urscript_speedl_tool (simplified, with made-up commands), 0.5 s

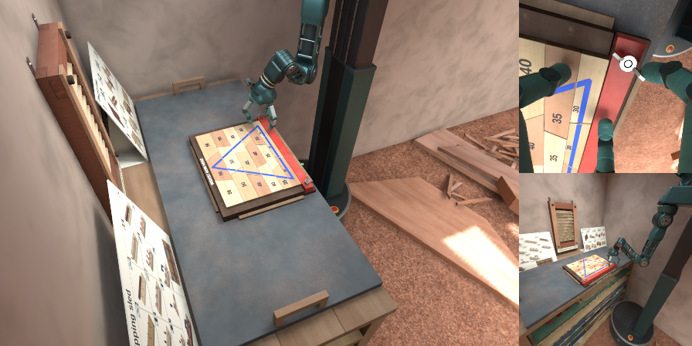R 17 789 1040, 0 100 0, 99 0 13, 79, tips 0 -47 152, 42 24 152, -41 24 153. Base. Camera 872, 0 72 69, 100 -1 0

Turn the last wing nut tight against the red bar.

speedl(in_tool([-0.014, -0.078, 0.001, 0.00, 0.00, 0.00]), a=5)
rq_move(121)
set_thumb([0.000, 0.000, 0.000])
set_index([-0.005, -0.003, 0.001])
set_middle([0.000, 0.000, 0.000])
set_base([0.000, 0.000, 0.000])
